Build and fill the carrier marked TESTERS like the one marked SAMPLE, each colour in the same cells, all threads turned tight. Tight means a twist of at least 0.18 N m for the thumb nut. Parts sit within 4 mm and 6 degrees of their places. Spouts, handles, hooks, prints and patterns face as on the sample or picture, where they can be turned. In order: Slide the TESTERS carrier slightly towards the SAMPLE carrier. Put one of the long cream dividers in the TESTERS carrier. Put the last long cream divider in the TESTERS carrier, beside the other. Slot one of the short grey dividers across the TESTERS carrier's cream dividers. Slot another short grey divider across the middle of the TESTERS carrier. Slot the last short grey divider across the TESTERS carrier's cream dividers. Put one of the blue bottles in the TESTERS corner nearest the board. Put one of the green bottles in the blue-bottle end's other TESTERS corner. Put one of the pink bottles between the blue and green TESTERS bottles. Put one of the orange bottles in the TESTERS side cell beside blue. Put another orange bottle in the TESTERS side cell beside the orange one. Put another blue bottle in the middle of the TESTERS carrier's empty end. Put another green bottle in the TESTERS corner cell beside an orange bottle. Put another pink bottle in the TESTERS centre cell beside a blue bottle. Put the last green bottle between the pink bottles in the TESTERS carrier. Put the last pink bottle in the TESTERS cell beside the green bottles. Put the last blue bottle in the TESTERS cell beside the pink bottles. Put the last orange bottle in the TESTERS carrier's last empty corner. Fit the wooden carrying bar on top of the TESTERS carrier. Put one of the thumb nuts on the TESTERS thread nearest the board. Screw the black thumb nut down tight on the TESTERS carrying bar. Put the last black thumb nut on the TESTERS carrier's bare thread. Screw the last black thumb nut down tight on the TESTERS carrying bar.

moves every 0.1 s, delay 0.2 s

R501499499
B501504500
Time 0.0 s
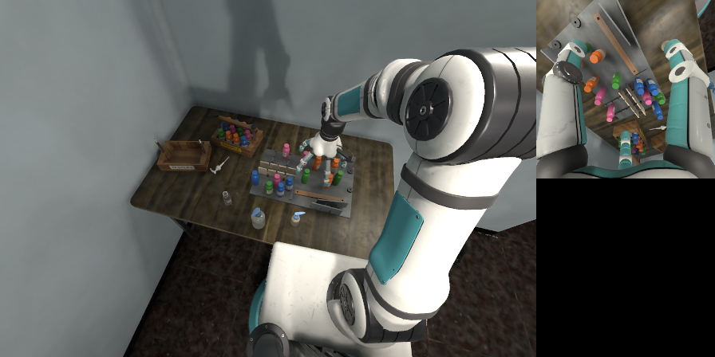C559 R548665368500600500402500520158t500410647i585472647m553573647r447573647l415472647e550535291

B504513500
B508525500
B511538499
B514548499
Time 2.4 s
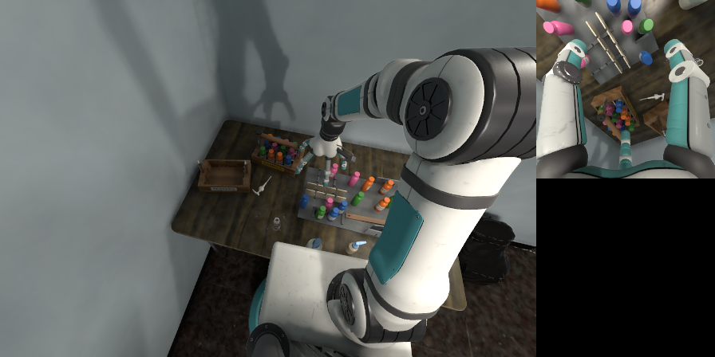C559 R546665369500600500402500521158t500410647i585472647m553572647r447572647l415472647e550536292

R460504509501514500500t500510500i491503500m494492500r506492500l509503500
R460504508501517501500t500510500i491503500m494492500r506492500l509503500
R462503508500518501500t500508500i490503500m494491500r506491500l510503500
R463503509500518501500t500506500i490503500m494491500r506491500l510503500
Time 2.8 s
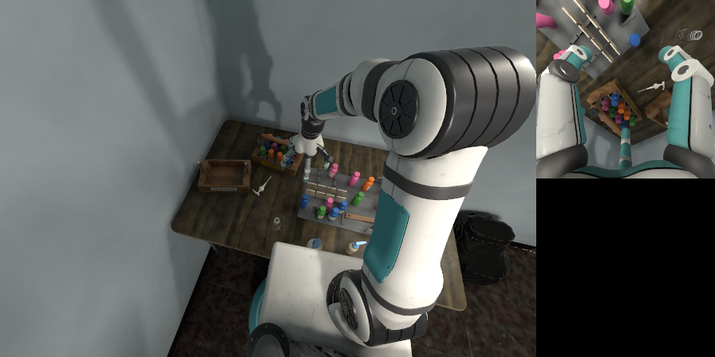C559 R530667372501600500408500539141t500422647i575476647m546564647r454564647l425476647e544538296

R462504508500518501500t500505500i490503500m494491500r506491500l510503500
R462504508500518500500t500506500i490503500m494492500r506492500l510503500
R462504508500518500500t500507500i496501500m498497500r502497500l504501500
R462504508501518501500t500508500i496501500m498497500r502497500l504501500
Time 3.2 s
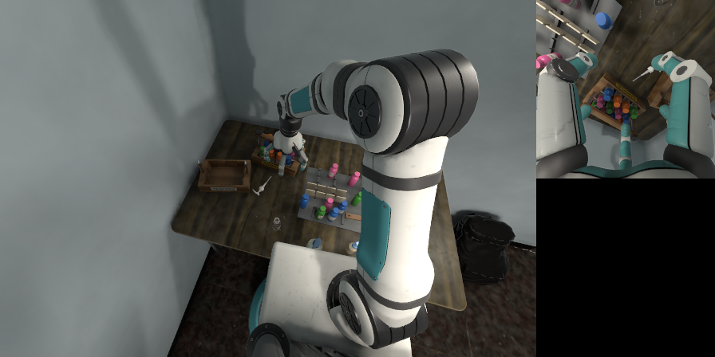C559 R513669377500600500422501562119t500429647i563479647m539553647r461553647l437479647e537542301

R462504508501518501500t500499500i496501500m497496500r503496500l504501500
R463504508500518501500t500507500i483506498m489485498r511485498l517506498
R463504508500518500500t500499500i499501500m500499500r500499500l501501500
R462504509500518500500t500503500i503499500m502503500r498503500l497499500
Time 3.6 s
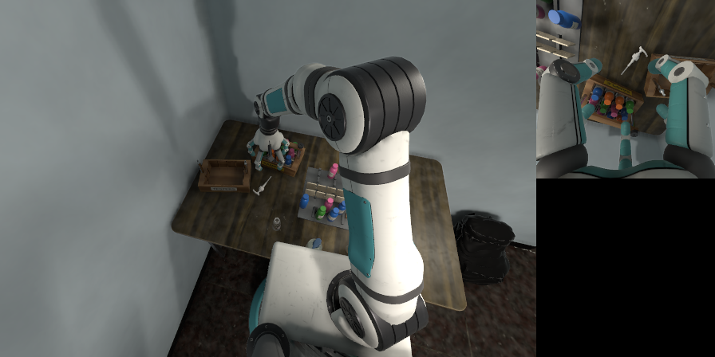C559 R497672381500600500441500581106t500434647i556482647m534547647r466547647l444482647e529548306

R462504508501518501500t500502499i507498500m504506500r496506500l493498500
R462504508501518501500t500502500i504499500m502504500r498504500l496499500
R463503508500518501500t500501500
R462503509500518500500m501501500r499501500
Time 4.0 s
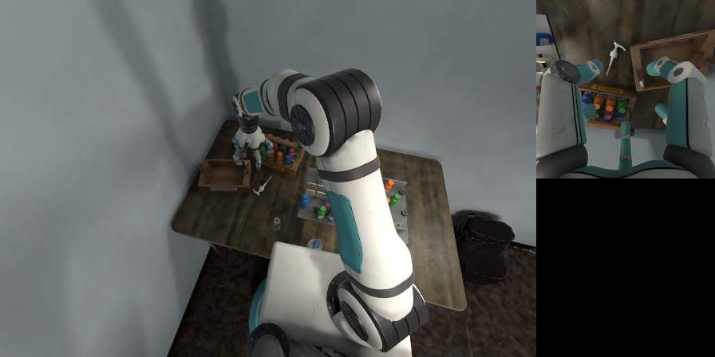C559 R482674384500600500462500593106t500438647i558481647m535549647r465549647l442481647e523553309

R462504509500518500500
R462506508501517501500
R463509508501515501500
R471514506500511501500
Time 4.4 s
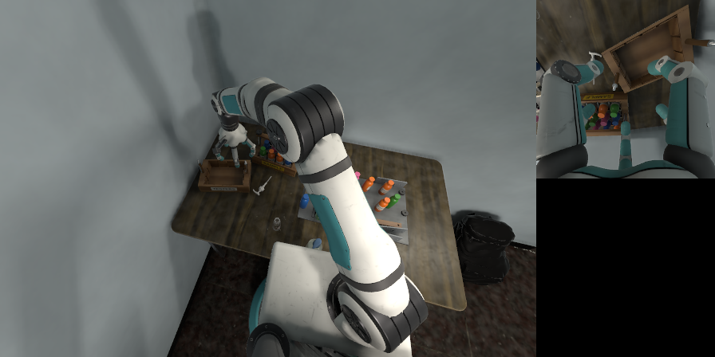C559 R464676389500600500491500600108t500438647i559481647m536550647r464550647l441481647e513564314

R482518503500506500500
R492512501
hold
R501498499501500501500
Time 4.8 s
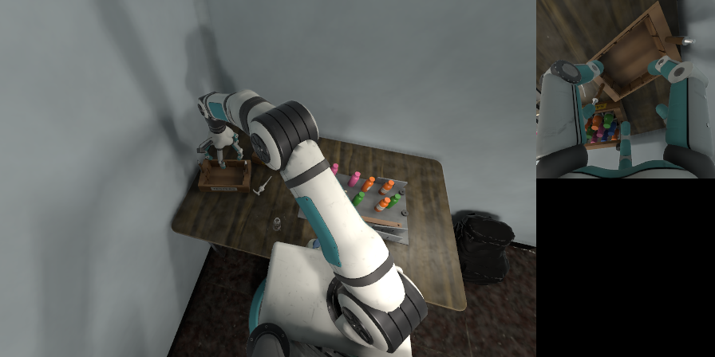C559 R455683391501600499502501600108t500438647i559481647m536550647r464550647l441481647e507574316

hold
hold
hold
hold
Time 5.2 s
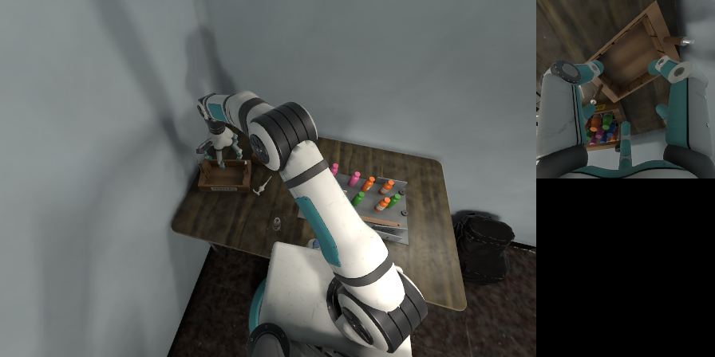C559 R454683391500600500502500600108t500438647i559481647m536550647r464550647l441481647e507573316

R501498498
R502497498
hold
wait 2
R500511498t500503500i497501500m498497500r502497500l503501500
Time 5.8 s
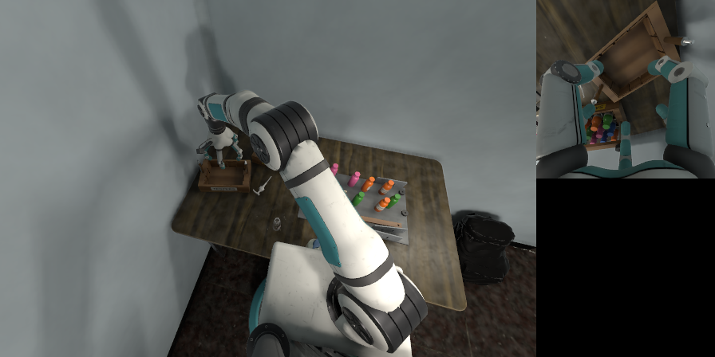C559 R455682391500600500502500600108t500438647i559481647m536550647r464550647l441481647e507573316

R500524497t500505500i495501500m497496500r503496500l505501500
R500532497m497496500r503496500
R500534498t500502500m498497500r502497500
R501535499t500510498i486505498m491487498r509488498l514505498
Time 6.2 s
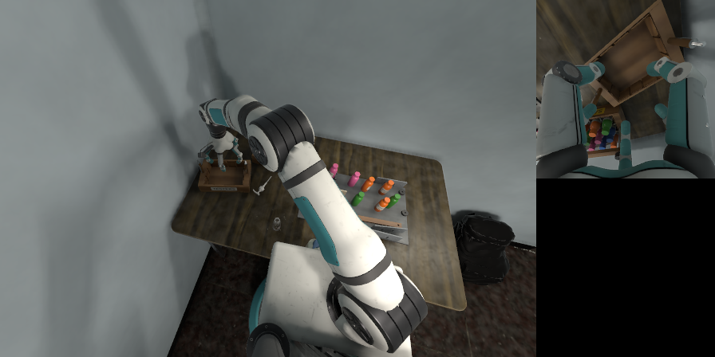C559 R455691391500600500502500600100t500442647i555482647m534547647r466547647l445482647e506577318

R501535499500500500500t500502500i498501500m499498500r501498500l502501500
R501534499i501500500m501501500r499501500l499500500
R501533498t500496501
R500527499t500498500
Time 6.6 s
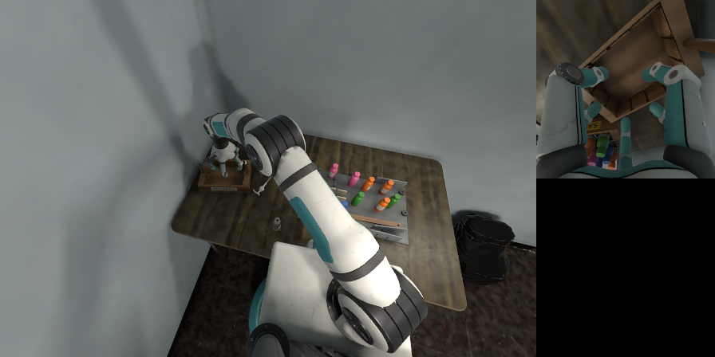C559 R455707390500600500502500600090t500446647i550484646m531542646r469542646l450484646e504587321

R501520499
R501510499
hold
R501499499
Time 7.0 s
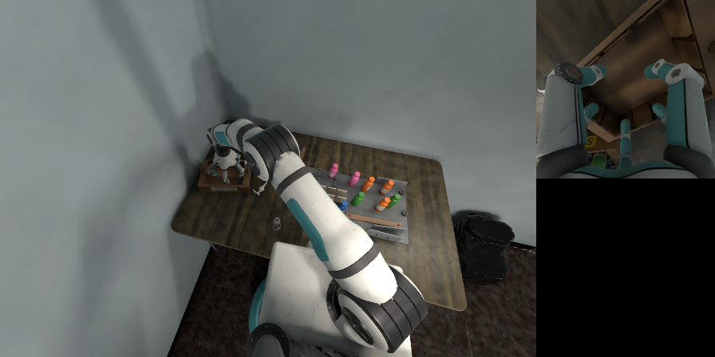C559 R455716390500600500502500600095t500444647i553483647m533545646r467545646l447483647e503593323

hold
Rt500498500i502499500m501502500r499502500l498499500
Rt500495500i505498500m503504500r497504500l495498500
hold
Rt500497500
hold
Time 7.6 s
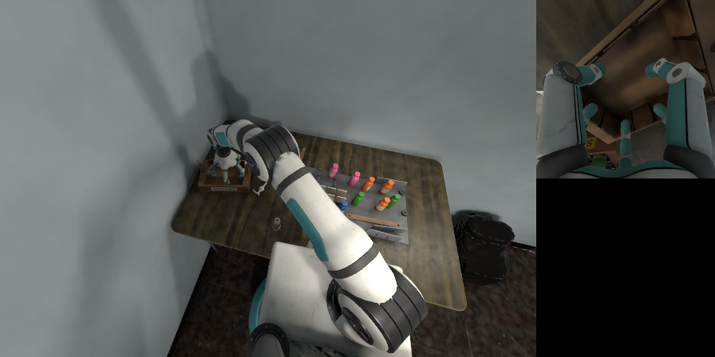C559 R455716391500600500502500600102t500440647i556482647m535547646r465548646l444482647e503593323

R500499499500497500500
R500499500500494500500
R500499500500493500500l498500500
R501499501500492500500r501502500
